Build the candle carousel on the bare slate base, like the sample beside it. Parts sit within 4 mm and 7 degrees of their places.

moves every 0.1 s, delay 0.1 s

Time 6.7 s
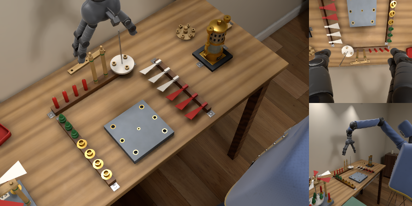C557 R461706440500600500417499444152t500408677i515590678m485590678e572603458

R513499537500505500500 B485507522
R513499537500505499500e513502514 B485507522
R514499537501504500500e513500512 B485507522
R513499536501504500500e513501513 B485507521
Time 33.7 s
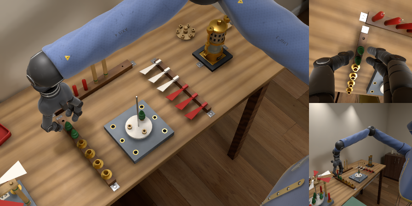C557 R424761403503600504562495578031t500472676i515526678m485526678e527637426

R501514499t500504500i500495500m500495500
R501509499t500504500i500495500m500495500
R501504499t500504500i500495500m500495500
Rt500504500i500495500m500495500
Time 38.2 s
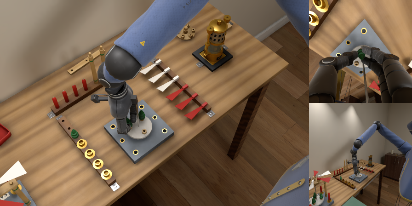C557 R475760403509600503510496599007t500483676i515513678m485513678e554617446

hold
hold
hold
hold
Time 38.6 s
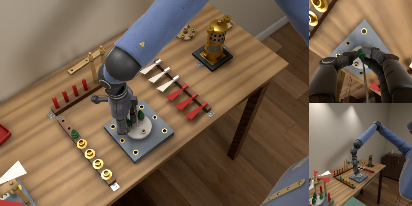C557 R475761403509600503510496599007t500483676i515513678m485513678e553618446

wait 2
Rt500503499i500497499m500498499
Rt500501500i500499500m500499500
Rt500499500i500501500m500501500
Rt500498500i500502500m500502500
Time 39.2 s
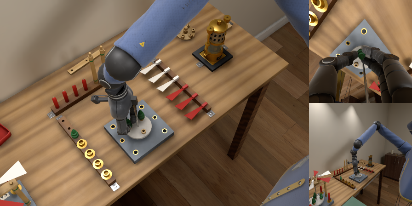C557 R475761403509600503510496599007t500483676i515513678m485513678e553618446

Rt500497500i500504500m500504500
Rt500496500i500505500m500505500
Rt500487500i500516500m500516500
Rt500487500i500516500m500515500
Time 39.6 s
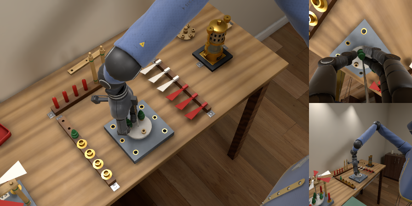C557 R475761403509600503510496599014t500480676i515516678m485516678e553618446

Rt500491500i500511500
Rm500505500
R500496498
R500485498
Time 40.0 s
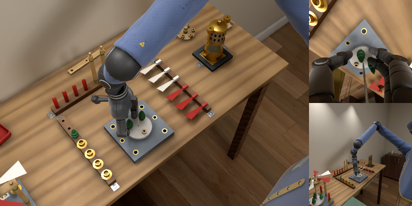C557 R475761403509600503510496599040t500468677i515530678m485530678e553618446

R500473499500502500500e509486494
R499468500500510500500
R497469502501519500500
R493477508501527500500
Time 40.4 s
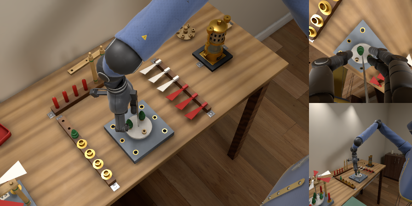C557 R475752403509600502516496599040t500468677i515530678m485531678e558613445

R488486514500532501500
R485492518500534501500
R483494519501534500500
R483495518501533500500
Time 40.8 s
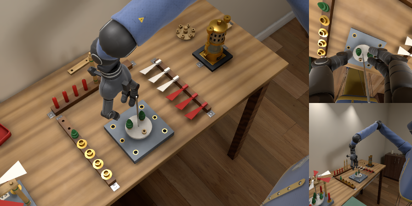C557 R470745409508600499557497582040t500468677i515530678m485531678e560616451

R483495517501533500500e495515510
R483496516502534500500e495514509
R483496514502534501500e494515509
R483496513502534501500e494516509
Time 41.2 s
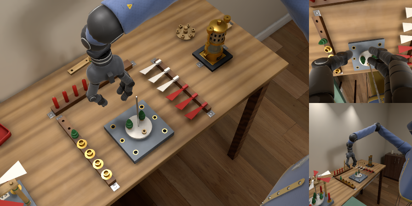C557 R463743417507600496590496544040t500468677i515530678m485531678e558622455

R484497511501533500500e493517508
R484498509501533500500e492516506
R484498507501533500500
R485499504502534500500
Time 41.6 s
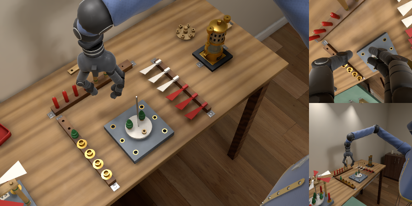C557 R455742422504600494600496495040t500468677i515530678m485531678e556628459

R485499501502534500500
R485500499501533500500e490508496
R485500496501533500500e490501491
R486500492501534500500e488506493
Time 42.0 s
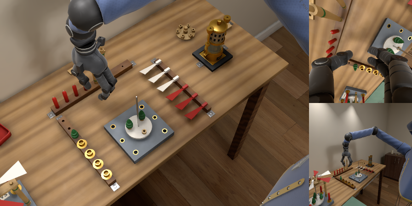C557 R449742424501600494585496447040t500468677i515530678m485531678e552633459

R486501489501534500500e486512495
R487503486501534499500e486506489
R488505482501534499500e485505488
R488505477501534500500e483512491
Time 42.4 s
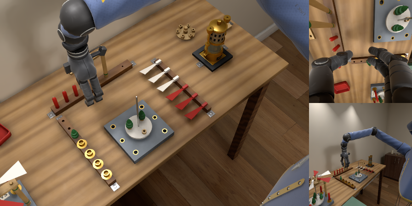C557 R443743420500600495549496413040t500468677i515530678m485531678e548634455

R488506474500534500500e483511489
R488506473500533499500e484506484
R488505473500533499500e483509486
R488506473500534500500e483509486
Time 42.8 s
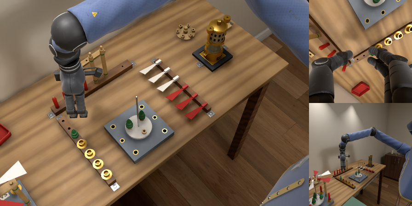C557 R437746410499600496500496400040t500468677i515530678m485531678e541637450

R489507475500534500500e485507485
R491510479500533500500e485512489
R493514484500532499500e486520496
R496518490500525500500
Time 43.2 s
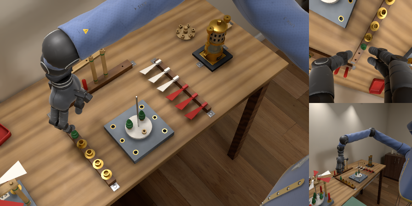C557 R433750400498600497452496412040t500468677i515530678m485531678e535640444

R499519495500516500500
R501511499500508500500
hold
hold
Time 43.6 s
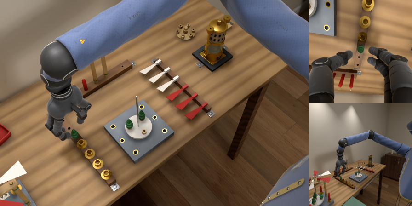C557 R432757398498600497430497428040t500468677i515530678m485531678e532647445

hold
hold
hold
R500507499t500505500i500495500m500495500
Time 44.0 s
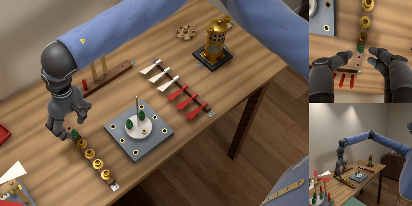C557 R432757397497600497430496428040t500468677i515530678m485531678e532647445

R500514499
R500518499t500505500i500495500m500495500
R501518499t500505500i500495500m500495500
R501514499t500505500i500495500m500495500
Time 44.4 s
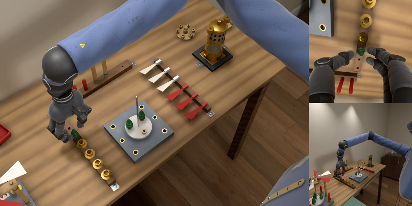C557 R432763398498600497430496428030t500473677i515526678m485526678e531650446

R501508499t500505500i500495500m500495500
R501504498t500505500i500495500m500495500
Rt500505500i500495500m500495500
R500499499t500505500i500495500m500495500
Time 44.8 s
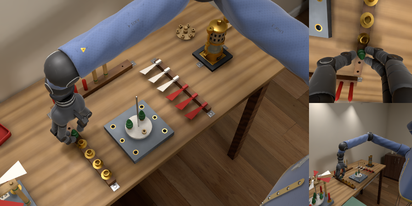C557 R432767398497600497430496428018t500479676i515520678m485520678e530653447

Rt500505500i500494500m500495500
Rt500505500i500494500m500495500
Rt500502500i500494500m500495500
Ri500498499m500499499
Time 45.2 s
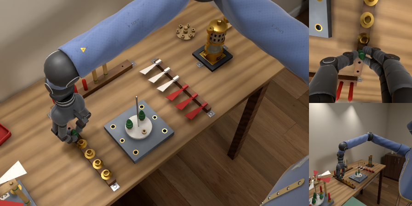C557 R432767398497600497430496428009t500484677i515515679m485515678e530653447

Rt500504498i500497498m500498499
Rt500506497i500497498m500498498
R501499498t500506498i500496499m500496499
Ri500496499
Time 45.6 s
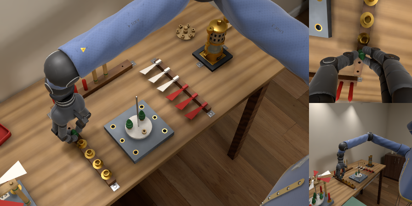C557 R432767398497600497430496428007t500484676i515514678m485515678e530653447

hold
R500499499
hold
R500496499
R500490499e501496498
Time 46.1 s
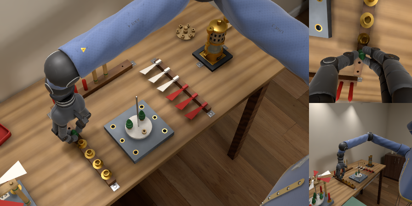C557 R432767398497600497430496428007t500484677i515514678m485515678e530653447

R501482498500501500500e503490497
R502474496500502500500t500504499i500497499m500497499e504488497
R508472489500503501500e507478494
R520476476501504501500e510472492
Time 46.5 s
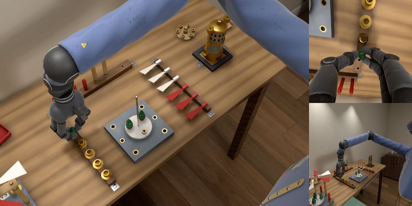C557 R432760397497600497429496429007t500484677i515514678m485515678e532649446

R530481465501505500500e510477495
R534485461501506500500e507487500
R536488463501506500500t500504498e507492503
R540489467501506500500t500505498e508492505
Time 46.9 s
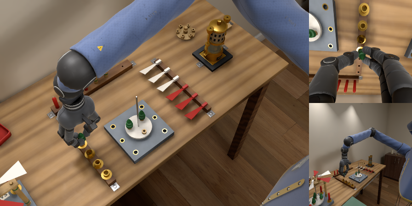C557 R443752385495600499425496434007t500484677i515514678m485515678e536639445

R545490475501507500500i500496499m500496499e512492509
R548490484501508500500e519482509
R549493499501508500500e526477512
R547496517501508500500m500496498e531483522
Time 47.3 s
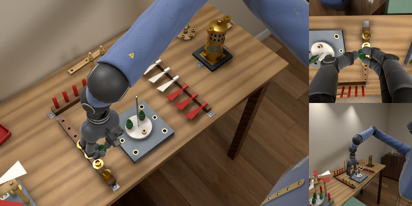C557 R462748375494600502418496443007t500485677i515514679m485515678e542633448

R541500530501507500500e532495531
R536502537501506500500e533501535
R533504539501505499500e532503534
R532507537501506499500i500497498m500497499e530505531
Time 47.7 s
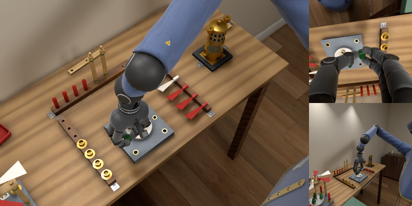C557 R479747386492600504413495451007t500485677i515513679m485514678e557628459

R524514528501505500500t500504498e520509524
R513521513501503500500i500497499
R504520503501502499500
R500511499i500498499
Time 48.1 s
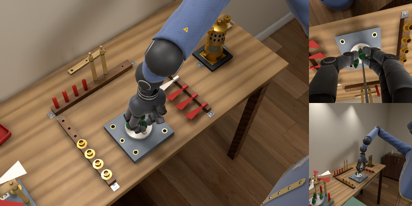C557 R489753398492600505410495457007t500484677i515514678m485514678e565631469

hold
hold
hold
hold
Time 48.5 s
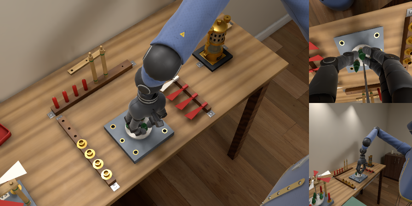C557 R490756399493600506409496458007t500485676i515514678m485515678e564632470

hold
hold
hold
R500500498
R500503498
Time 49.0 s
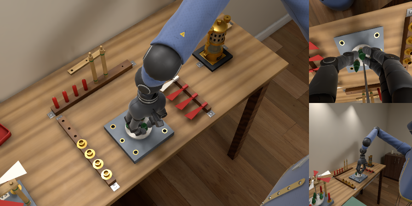C557 R490756399493600506409496458007t500485676i515514678m485515678e564632469

R500506499
R500507499
R500506499
R500503498
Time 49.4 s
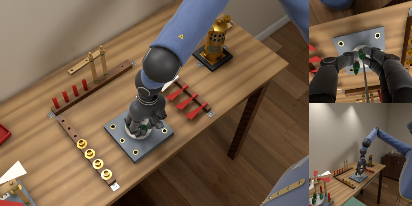C557 R489759399493600506409496458007t500485676i515514678m485515678e563634470

hold
hold
hold
hold
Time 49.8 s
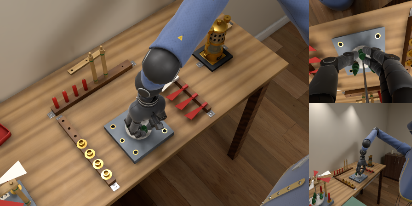C557 R489760398493600506409496458007t500485676i515514678m485515678e562635470

hold
hold
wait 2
Rt500502500i500498500m500498500
Rt500501500i500499500m500499500
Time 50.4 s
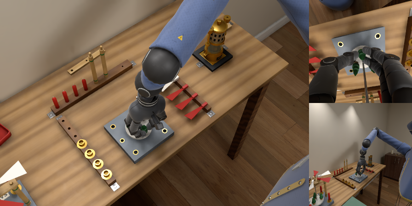C557 R489760398493600506409496458007t500485676i515514678m485515678e562635470

Rt500499500i500501500m500501500
Rt500497500i500503500m500503500
Rt500496500i500504500m500504500
Rt500494500i500507500m500507500
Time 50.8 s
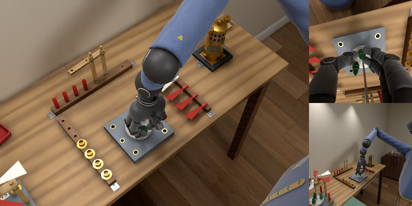C557 R489760398493600506409496458010t500483677i515515678m485516678e562635470

Rt500486500i500514500m500514500
Ri500513500
hold
hold
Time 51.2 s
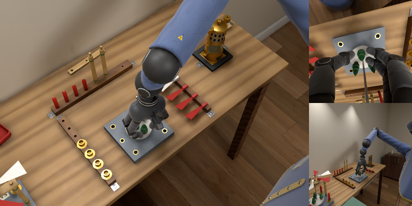C557 R489760398493600506409496458034t500471677i515527678m485527678e562635470

hold
hold
R500494499
R500481499
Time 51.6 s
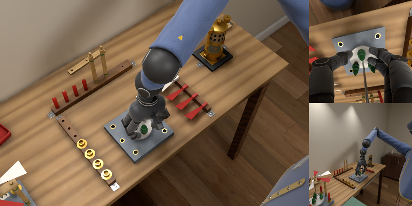C557 R489760398493600506409496458041t500468677i515531678m485531678e562635470

R497468496500499500500e510482495
R490461489499498500500e506479488
R481464480499497499500
R469478470498496499500
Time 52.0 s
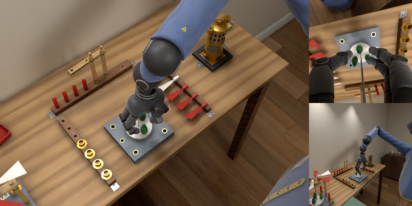C557 R488748397493600505410496457041t500468677i515531678m485531678e565628467

R460491465498496499500e467501470
R455499465498496498500e462505467
R454504469498495499500e463509469
R454514475498495500500e464516474
